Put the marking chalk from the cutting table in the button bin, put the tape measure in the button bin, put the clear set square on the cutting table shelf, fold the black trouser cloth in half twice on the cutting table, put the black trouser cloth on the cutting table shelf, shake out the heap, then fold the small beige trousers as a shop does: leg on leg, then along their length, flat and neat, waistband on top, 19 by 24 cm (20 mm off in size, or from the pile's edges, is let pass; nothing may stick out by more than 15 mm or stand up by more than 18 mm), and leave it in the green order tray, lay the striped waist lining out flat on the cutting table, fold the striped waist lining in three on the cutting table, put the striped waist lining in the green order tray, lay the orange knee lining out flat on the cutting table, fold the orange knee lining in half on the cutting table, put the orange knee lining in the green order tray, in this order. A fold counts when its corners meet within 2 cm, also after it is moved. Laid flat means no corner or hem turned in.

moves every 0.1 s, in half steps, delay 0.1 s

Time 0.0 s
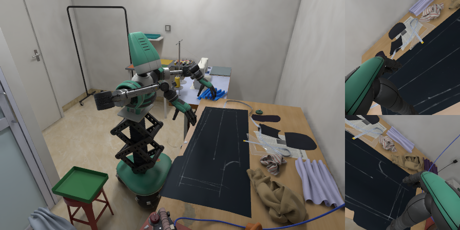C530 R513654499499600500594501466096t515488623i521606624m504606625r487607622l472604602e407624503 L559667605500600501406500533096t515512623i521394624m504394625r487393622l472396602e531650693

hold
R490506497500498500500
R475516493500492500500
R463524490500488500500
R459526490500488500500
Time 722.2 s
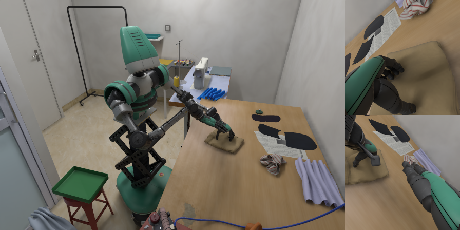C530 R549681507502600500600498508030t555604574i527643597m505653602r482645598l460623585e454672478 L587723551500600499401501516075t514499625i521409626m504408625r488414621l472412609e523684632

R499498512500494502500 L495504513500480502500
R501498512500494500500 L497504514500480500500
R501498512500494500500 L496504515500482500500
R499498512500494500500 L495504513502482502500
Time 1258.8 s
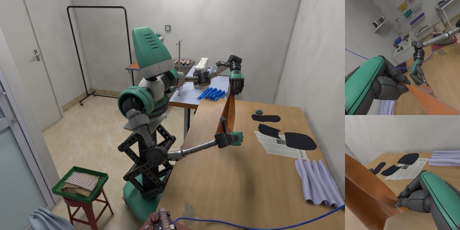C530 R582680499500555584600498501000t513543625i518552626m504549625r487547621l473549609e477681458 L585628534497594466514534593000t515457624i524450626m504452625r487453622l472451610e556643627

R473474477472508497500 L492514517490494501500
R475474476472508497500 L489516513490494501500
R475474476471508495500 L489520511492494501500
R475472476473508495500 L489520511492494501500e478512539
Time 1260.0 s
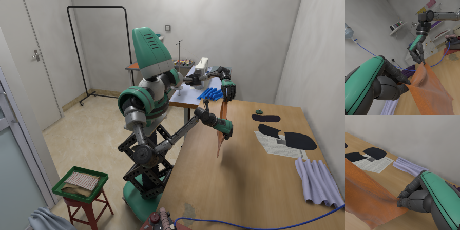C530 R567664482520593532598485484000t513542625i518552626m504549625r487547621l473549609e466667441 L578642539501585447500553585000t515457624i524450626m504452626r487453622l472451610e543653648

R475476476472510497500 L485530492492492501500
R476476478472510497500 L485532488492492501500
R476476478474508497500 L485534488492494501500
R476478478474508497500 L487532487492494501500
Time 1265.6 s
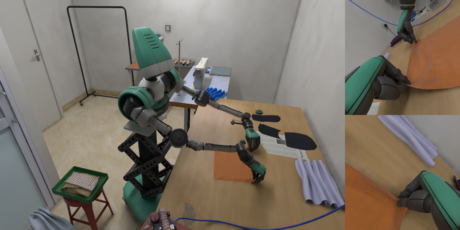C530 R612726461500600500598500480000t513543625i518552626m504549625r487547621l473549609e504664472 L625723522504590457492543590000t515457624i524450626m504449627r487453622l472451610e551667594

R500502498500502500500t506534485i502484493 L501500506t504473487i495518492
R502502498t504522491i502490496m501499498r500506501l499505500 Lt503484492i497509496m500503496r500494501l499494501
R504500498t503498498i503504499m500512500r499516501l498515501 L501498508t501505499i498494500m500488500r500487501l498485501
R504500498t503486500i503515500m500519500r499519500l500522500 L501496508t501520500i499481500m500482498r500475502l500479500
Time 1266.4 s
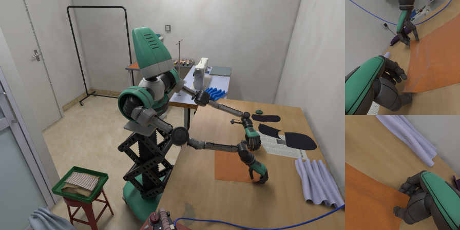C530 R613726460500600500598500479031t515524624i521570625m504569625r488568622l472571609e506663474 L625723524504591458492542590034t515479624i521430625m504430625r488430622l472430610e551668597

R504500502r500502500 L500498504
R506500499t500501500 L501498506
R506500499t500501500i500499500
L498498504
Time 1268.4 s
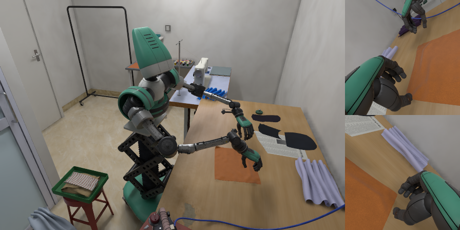C530 R599705463504600499599496490031t515524624i521570626m504570625r488571622l473572609e491667456 L610703530511596474465528589035t515478624i521428625m504429625r487428622l472426609e547667629

R429452514502482502500 L436458501515472510500
R429462514500482504500 L440462500515472510500
R429468514500482504500 L441468498515470512500
R427474514501482506500 L441472498516470514500
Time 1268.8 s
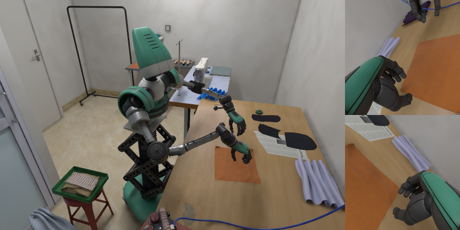C530 R584695467503600499600497503031t515524624i521570626m504570625r488571622l473572609e479667447 L597695530509599487445516582035t515478624i521428625m504429625r487428622l472426609e547663635

R427474514500484504500 L442474500515472512500
R439480512500486504500 L452478499513478511500
R457484509500490504500 L464484498511484509500
R478490504500494504500 L482490500507490505500
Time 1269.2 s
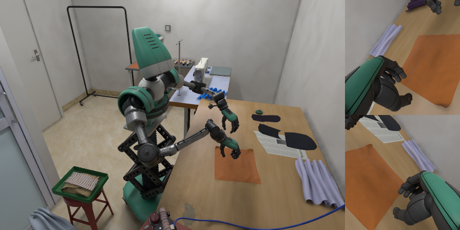C530 R570691470501600500599499514031t515524624i521570626m504570625r488571622l473572609e469666442 L585691531502600498430503571035t515478624i521428625m504429625r487428622l472426609e549662631

R494496503
L500500500
hold
L500502500
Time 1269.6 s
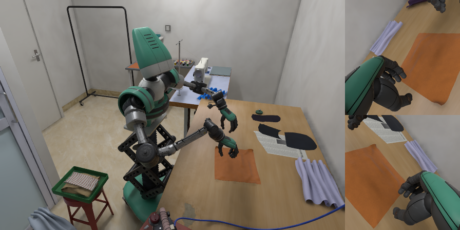C530 R569690470500600500599500515031t515524624i521570626m504570625r488571622l473572609e468665441 L584690531501600500428501569035t515478624i521428625m504429625r487428622l472426609e550662630

L498512496500502500500
L493526491498502498500
L490544485496504496500
L488558483495504494500
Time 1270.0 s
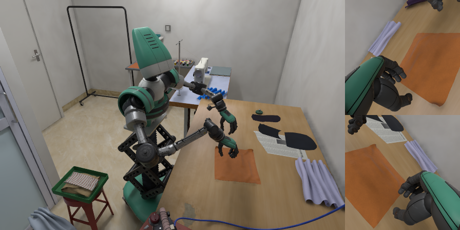C530 R569690470500600500599500515031t515524624i521570626m504570625r488571622l473572609e468665441 L583693530501600499428501570035t515478624i521428625m504429625r487428622l472426609e549663630

L488564481493504495500
L486566479493504493500
L486566481493504493500
L486566485493504495500e484522502
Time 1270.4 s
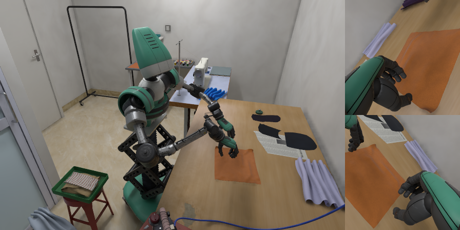C530 R569690470500600500599500515031t515524624i521570626m504570625r488571622l473572609e468665441 L581708525506600494431508572035t515478624i521428625m504429625r487428622l472426609e546669629

L487566495493502495500
L487564507493500495500
L486552518496500496500
L488534521
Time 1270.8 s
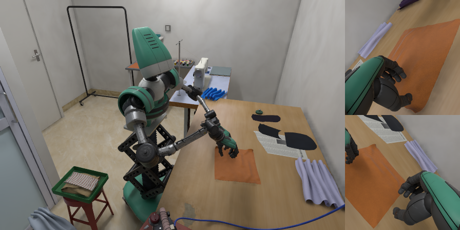C530 R569690470500600500599500515031t515524624i521570626m504570625r488571622l473572609e468665441 L578722525509599490432514572035t515478624i521428625m504429625r487428622l472426609e542674631

L493514513
L496504504
hold
hold
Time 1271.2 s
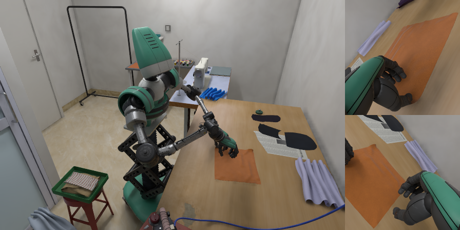C530 R569690470500600500599500515031t515524624i521570626m504570625r488571622l473572609e468665441 L577725527510599489433514572035t515478624i521428625m504429625r487428622l472426609e539675634

L499500506
L497502510
L495504513
L495504511
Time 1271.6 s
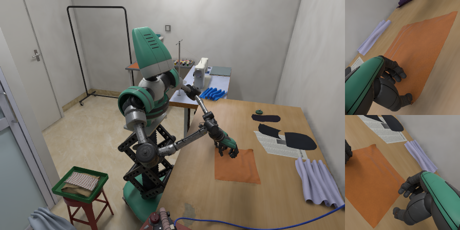C530 R569690470500600500599500515031t515524624i521570626m504570625r488571622l473572609e468665441 L577725529510599490433514572035t515478624i521428625m504429625r487428622l472426609e539675635

L497502506
hold
hold
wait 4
R504500500t500501500i500498500r500497500l500497500 L500482498502498500500t500495500i500505500m500504500r500504500l500504500
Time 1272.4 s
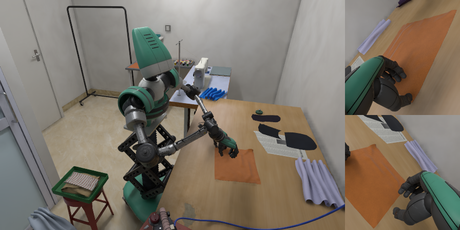C530 R569690470500600500599500515031t515524624i521570626m504570625r488571622l473572609e468665441 L576726530510599490432514572035t515478624i521428625m504429625r487428622l472426609e538674636

R510502497500502500500t500507499i500495499m500498499 L502464498502496502500t500491499i500504500m500502500r500506500l500505500
R517506494500504500500t500501500i500498500m500498500r500498500l500498500 L506442495502496504500t500499500i500501500r500502500l500502500
R523510494500506498500t500505499i500496499m500498500 L514432495504492504500t500497500i500502500m500501500r500504500l500503500
R539516492500510498500t501511497i500493498m500496499 L536438494504484504500t501487497i500508498m500505499r500505500l500505500e528482475
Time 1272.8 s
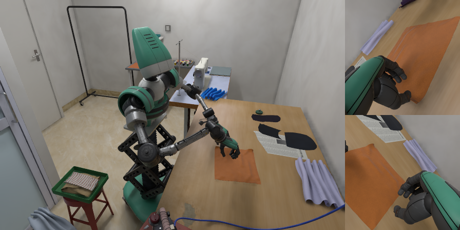C530 R571691469500600500599500513026t515527624i521567625m504569625r488568622l473570609e469665441 L577717529508599491430512571027t515473624i521431625m504431625r487432622l472430609e540673635

R551522491500510500500t500501500i500499500m500499500 L558452496505476506500t500499500i500501500m500501500r500501500l501500500e529484467
R559528490500510500500t499496501i500503501 L572460496505470506500t501491498i500505499m500503499r500498500e526488461
R559526490500512500500 L572462498502470504500t499508502i500496501m500499501l500497500e524490459
R548522493500510500500 L556470498502476504500
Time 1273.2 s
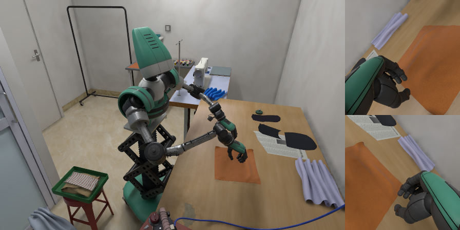C530 R581695467500600500600500507020t515530623i521564625m504567625r488568622l473570609e477667446 L587708528506600495420508559018t516468623i521435625m504433625r487434622l473431609e546670628

R534514496500506498500i500501500 L540476500502484502500
R516506498 L520486500502492500500
hold
hold
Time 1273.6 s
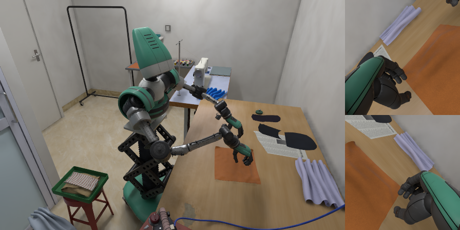C530 R588699466500600500600500502026t515526624i521567625m504567625r488568622l473570609e483667449 L596703528505600498413505549026t515473624i521433625m504433626r487432622l472430609e549668623

hold
R500500500
hold
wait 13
R510508497500504500500i500501500 L514506497500496500500t500501500i500499500m500499500r500499500l500499500
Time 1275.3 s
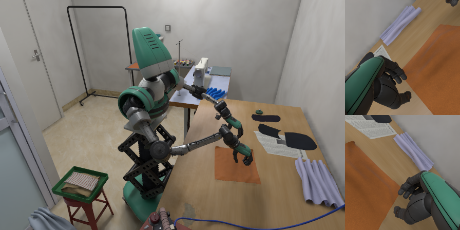C530 R588699466500600500600500502026t515526624i521567625m504567625r488568622l473570609e482667449 L596703528505600498413505549026t515474624i521433625m504433626r487432622l472430609e549668623

R523520494500506500500 L529514493500492502500
R539532492500508500500 L547522489500488502500
R551540489500510500500 L559528488500484502500
R553542488500510500500 L563530487502482504500
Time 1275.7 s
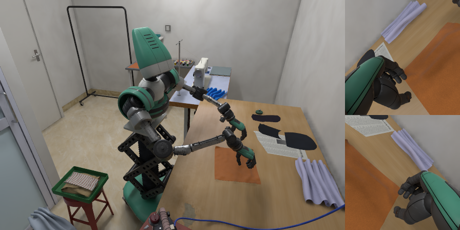C530 R594704465500600500600500497026t515526624i521568625m504567625r488568622l473570609e486667452 L603706526504600498410504543027t515474624i521432625m504432626r487431622l472429609e549669619

R553544486500510500500 L563530485502482504500
R555542486500512498500 L563530485502484502500
R553546488498510498500 L563532485500484502500
R543552491498508498500 L549544489500488500500
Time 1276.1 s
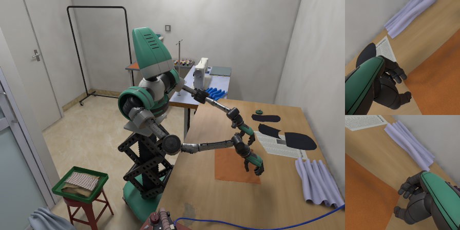C530 R606713461500600501599500490026t515526624i521568625m504567625r488568622l473570609e496666461 L617713523501600500405501531027t515474624i521432625m504432626r487431622l472429609e551669607

R532558495 L534552494500494500500
R518552496 L520548498e497502476
R510538499 L512536499500498498500e498500484
R506520499 L504518500
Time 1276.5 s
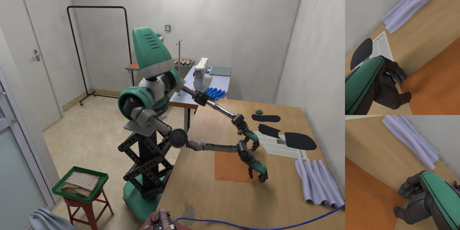C530 R612724460500600500599500487026t515526624i521568625m504567625r488568622l473570609e504663471 L624723522500600500404500527027t515474624i521432625m504432626r487431622l472429609e550669599

R502508500 L500508500
L500500500
hold
hold
hold
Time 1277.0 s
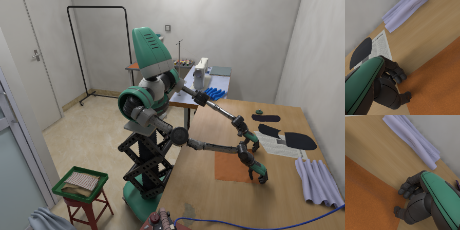C530 R612726460501600500599499487026t515526624i521568625m504567625r488568622l473570609e505663473 L624724522501600500404501526027t515474624i521432625m504432626r487431622l472429609e550669598

R496504500 L496504500
R494508501 L494508501
hold
hold
L500500502
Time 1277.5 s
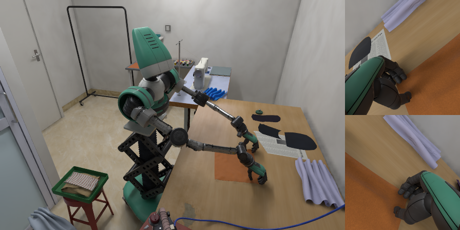C530 R611727460501600500599499487026t515526624i521568625m504567625r488568622l473570609e505664473 L623726522501600500404501526027t515474624i521432625m504432626r487431622l472429609e550670598

hold
hold
hold
R500502500 L498500500
L498502500
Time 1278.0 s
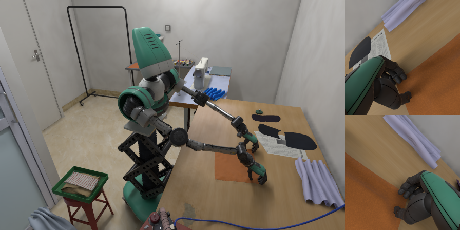C530 R611727460501600500599499487026t515526624i521568625m504567625r488568622l473570609e505664473 L623726522501600500404501526027t515474624i521432625m504432626r487431622l472429609e550670598

L500502500
hold
hold
hold
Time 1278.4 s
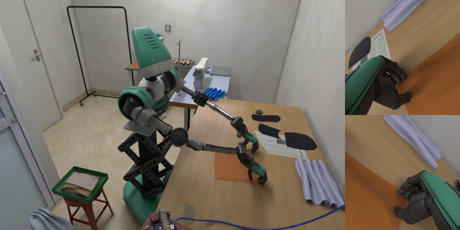C530 R611728460501600500599499487026t515526624i521568625m504567625r488568622l473570609e505663473 L623726522501600500404501526027t515474624i521432625m504432626r487431622l472429609e550670598

R498502500 L500500500
R498504500 L500502500
hold
L498502500
Rt501499501 Lm500499500
hold
R500504500t501498501
L500502500
Rt501498500
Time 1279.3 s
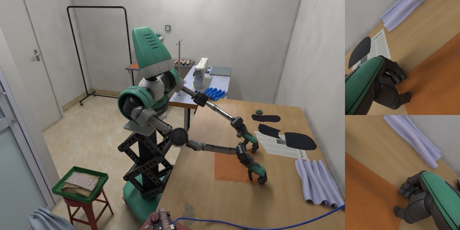C530 R611728460501600500599499487026t515527625i521568625m504567625r488568622l473570609e505663473 L623726522501600500404501526028t515474624i521431625m504432625r487431622l472429609e550670598

L500504500
Rt501498500 Lt501501500
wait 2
R496506500t500504500i500495500m500495500r500495500l500496500 L498504500t500496500i500505500m500505500r500505500l500505500
R494506501 L496504500
R494504501t500504500i500495500m500495500r500495500l500495500 L494504501t500496500m500505500r500505500l500505500
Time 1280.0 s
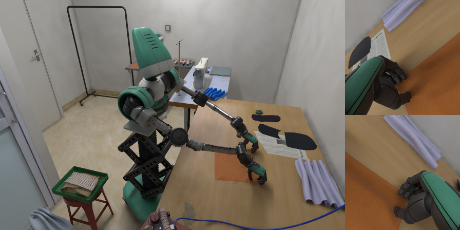C530 R611728460501600500599499487023t515528624i521566626m504565625r488566622l473568609e505664473 L623726522501600500404501526024t515473624i521433625m504434625r487433622l472431609e549670598

R494504501t500504500i500494500m500495500r500495500l500496500 L494504503t500496500i500505500m500505500r500505500l501505500
R494504501t500504500i500495500m500495500r500495500l500496500 L494504503t500496500i500505500m500505500r500505500l501505500
R494504501i500494500m500495500r500495500l500496500 L494504501i500505500m500505500r500505500l500505500
R494504501t500504500i500494500m500495500r500495500l500496500 L494504501t500496500i500505500m500505500r500506500l500505500
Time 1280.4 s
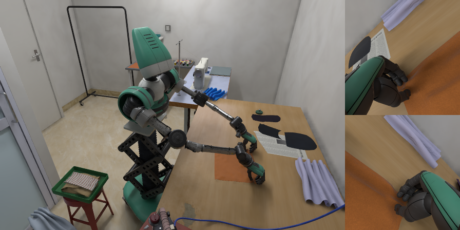C530 R610728460501600500599499487012t515532624i521560626m504559625r488560622l473563609e503665471 L622726522501600500404501526014t515468624i521439625m504440625r487440622l473438609e549671599

R492504501t500504500i500494500m500495500r500495500l500496500 L494504501t500496500i500505500m500505500r500506500l500505500
R492504501t500504500i500493499m500495500r500495500l500496500 L492504501t500496500i500505500m500505500r500506500l500505500
R494504501t500504500i500493499m500495500r500495500l500496500 L492504501t500496500i500506500m500505500r500506500l500505500
R496504500t500504500i500494499m500495500r500495500l500496500 Lt500496500i500505500m500505500r500506500l500505500
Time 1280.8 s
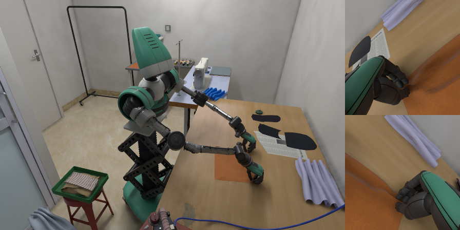C530 R609728461501600500599499487002t515537624i521553626m504553625r488554622l472558609e501667470 L621726522501600500404501526004t515464624i521445626m504446625r487447622l472444609e549671600

Rt500505500i500494499m500495500r500495500l500496500 Lt500495500i500506499m500505500r500506500l500505500
Rt500506500m500495500r500496500l500495500 Lt500494500i500507499m500506500l500505500
Rt501507498i499495498m501497498l500494500 Lt500493499
Rt501515495i498491497m501494497 Lt501490497i499506498m501503498
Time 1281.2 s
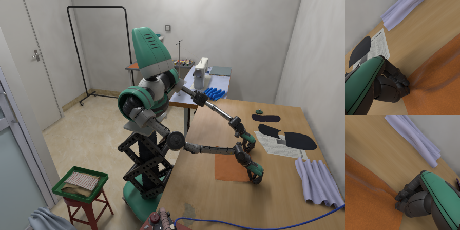C530 R609727461501600500599499487000t515536625i522551626m503550627r488548622l472553609e501667469 L620726522501600500404501526000t515464625i521448626m504450626r487453622l472449609e549671600

Rt502522492i498488495m501492496 Lt502483494i499508497m501505497
Ri499488495 Lt502478491i499509496m501507496
Rt502522492 Lt502479492
hold
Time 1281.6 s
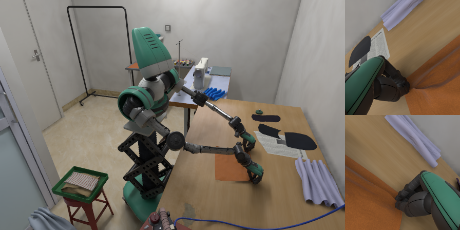C530 R608728461501600500599499487000t516539625i523550626m504548626r488547622l472549609e501667469 L620726522501600500404501526000t515460625i521453624m504451626r487454622l472451609e549671600

Ri496488495
hold
L500502502
R498498500 L500496502
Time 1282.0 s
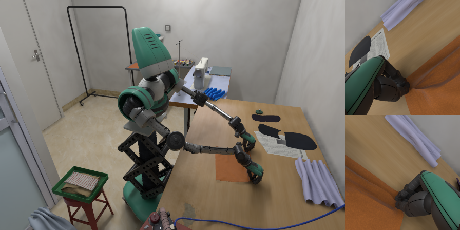C530 R608728461501600500599499487000t515539625i522549625m504548626r488547622l472549609e501667469 L620726522501600500404501526000t514461625i521454624m504451626r487454622l472451609e549671600

R498490500 L498490500
R498486500 L498484500
R498480500 L498480500
R498480500 L498480500
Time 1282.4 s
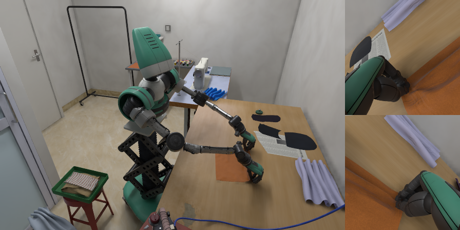C530 R608726461501600500599499487000t515539625i522550625m504548626r488547622l472549609e500667468 L620724522501600500404501526000t514460625i521454624m504451626r487454622l472451609e549671601

R498484500 L498484500
R498490500 L500490500
hold
hold
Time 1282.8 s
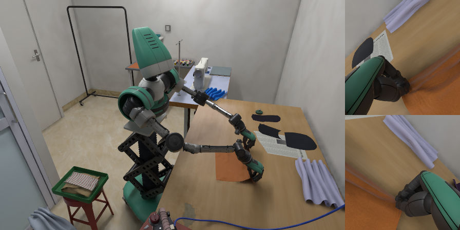C530 R608723461501600500599499487000t515539625i522550625m504548626r488547622l472549609e499667467 L620721523501600500404501526000t514460625i521454624m504451626r487454622l472451609e550670602

L498500500
R492492501500500498500e488502483 L490494501500500498500
R480484502500500496500e470510467 L480486504500502496500
R464476504499500492500 L468476505497502492500
R456470507499498488500 L462468506497502488500
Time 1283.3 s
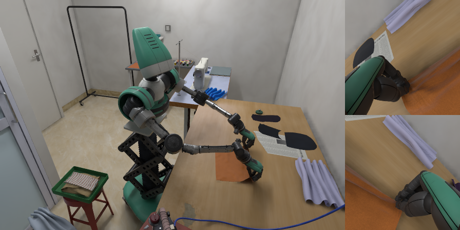C530 R606721461502600499599498487000t515539625i522550625m504548626r488547622l472549609e496668463 L618720523502600500404502527000t514460625i521454624m504451626r487454622l472451609e550671604

R452466507499498486500 L457464509497502486500
R452466507501498486500 L455466509497502486500e494500543
R452468507500498484500 L455468509495504486500
R452470507498498482500 L452470507494504485500
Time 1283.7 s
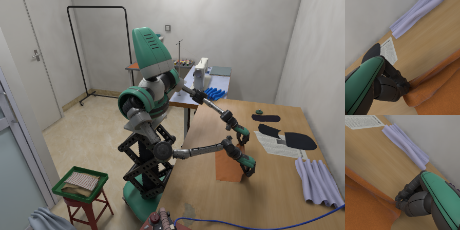C530 R598716462510599498599489488000t515539625i522550625m504548626r488547622l472549609e483673454 L611714524511599497405511528000t514460625i521454624m504451626r487454622l472451609e548672613

R450474507498496482500 L450474507494504483500
R450478507498496482500 L450480507496504482500
R450492507500496480500 L453494509496502480500
R452506507500496478500 L453508509494502481500
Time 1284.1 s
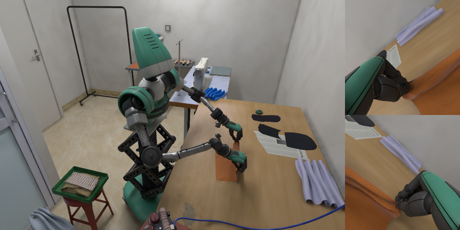C530 R587709464525597497596475491000t515539625i522549625m504547626r488547622l472549609e469675448 L600707526524597492408525530000t514460625i521454624m504451626r487454622l472451609e546674621

R452518507500498478500 L453518509492504479500
R454524507498498478500 L455522509492504479500e475514531
R454532507498496478500 L455532509494504479500e474516525
R458538504500496478500 L457538509494504481500e472520521
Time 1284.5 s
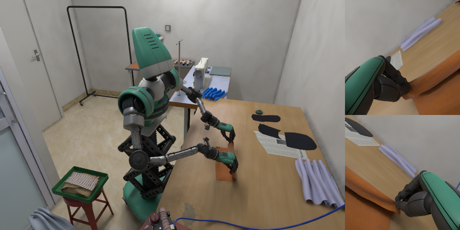C530 R578712466541591497591459493000t515539625i522549625m504547626r488547622l472549609e454679446 L590710528539591486414541530000t514460625i521454624m504451626r487454622l472451609e541677627

R464546504500498480500 L462546506494504483500e471522515
R472546503500498482500 L472546505494504483500e475520511
R480540502499498488500 L480540504495502486500
R486532501499498492500 L486530503497502492500
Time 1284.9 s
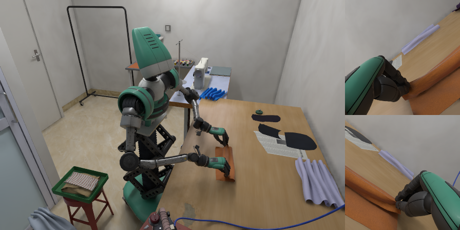C530 R570720467554584498584446495000t515539625i522549625m504547626r488547622l472549609e441685451 L583719529551584481422554530000t514460625i521454624m504451626r487454622l472451609e535681631

R494516501 L492514501
L498506500
hold
hold
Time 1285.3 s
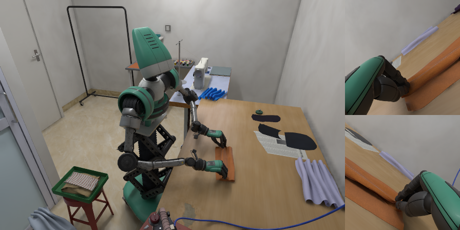C530 R569724467557582498582443496000t515539625i522549625m504547626r488547622l472549609e438688455 L581723529553582479424557530000t514460625i521454624m504451626r487454622l472451609e533683631

hold
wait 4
R500498500l500501500 L500498500i499507497m500506497r500499500
R498496500t501510496i499498499m500503499r499507501l498507501 L500496500t502490496i500497501m500498499r500492501l498494501
R498494500t501493499i500513501m500514500r499516501l498517501 L500494500t501507499i501482503m500490499r499483502l498483501
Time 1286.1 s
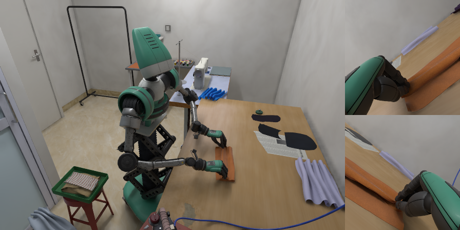C530 R569724467557582498582443496000t515539625i522549625m504547626r488547622l472549609e439688455 L581723529553582479424557530000t514460625i522454624m503451626r487453622l472451609e533683631

R498494500t501483499i500521500m500523500r499520500l500523500 L500494500t501518500i500476502m500478500r500477500l500476500
Rt501480500i499521500r500519499l501516500 L498494500t501522501m501479501r500484500
R498496500t500486500i499515499m500513500r501511499l501509499 L498494500t500515500i499485499m501486500r501493498l501491499
R498494500t500495500i500506500r501506500l501505499 L498496500t500505500i499494499r501495499l501496499
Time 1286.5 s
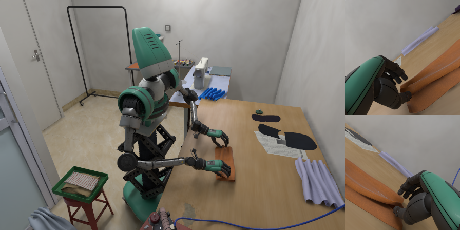C530 R568723467557582498582443496031t515523624i521570626m504569625r487569622l471571610e438687454 L581721529553582479424557530031t515477625i522432626m504430626r487431623l471428610e533683632

Ri500501500 L498496500
R500496502r500501500l501502500
L500498500
hold
